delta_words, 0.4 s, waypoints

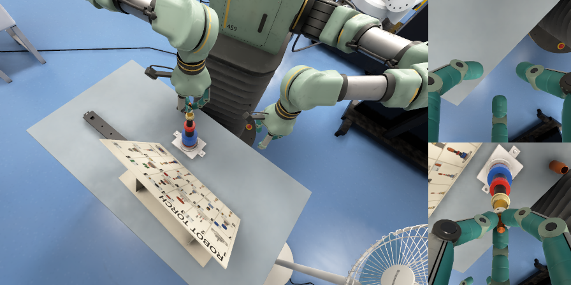R -11 473 332, 0 100 1, 50 0 87, 6, tips 0 -10 147, 12 4 146, -9 6 147. L 228 544 283, 0 100 1, -55 -1 84, 41, tips 0 28 146, 25 -14 146, -25 -14 146. Base. Camera 744, 11 90 42, 99 -12 0

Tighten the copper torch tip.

R right 0 tipaway 0 open 9t500494500i502503500m495502500 L right 0 cw 1 open 1t500499500i500499500m500500500 B500500500
